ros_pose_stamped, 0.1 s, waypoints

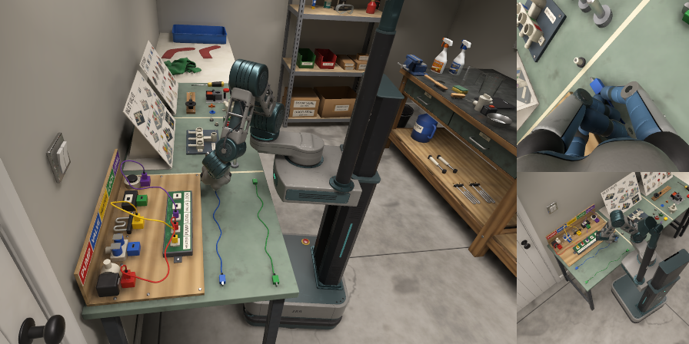R 403 77 25, 8 -64 -76, -10 75 -65, 0, tips 0 21 128, 9 0 157, 0 -19 96, -9 0 157. Base. Camera 292 1101 834, -4 -80 -59, -100 -1 8
pose: {position: {x: 0.4033, y: 0.0769, z: 0.0252}, orientation: {x: -0.063, y: 0.936, z: -0.344, w: 0.021}}
gripper: {position: 0.0000}
thumb: {thumb_x: 0.0000, thumb_y: 0.0211, thumb_z: 0.1284}
index: {index_x: 0.0086, index_y: 0.0000, index_z: 0.1566}
middle: {middle_x: 0.0000, middle_y: -0.0188, middle_z: 0.0958}
ring: {ring_x: -0.0093, ring_y: 0.0000, ring_z: 0.1567}
base: {forward: 0.0000, left: 0.0000, turn_left: 0.000}

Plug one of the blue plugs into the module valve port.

pose: {position: {x: 0.4032, y: 0.0771, z: 0.0426}, orientation: {x: -0.063, y: 0.938, z: -0.340, w: 0.024}}
gripper: {position: 0.0001}
thumb: {thumb_x: 0.0000, thumb_y: 0.0279, thumb_z: 0.1215}
index: {index_x: -0.0103, index_y: 0.0000, index_z: 0.1439}
middle: {middle_x: 0.0000, middle_y: -0.0235, middle_z: 0.0986}
ring: {ring_x: 0.0099, ring_y: 0.0000, ring_z: 0.1439}
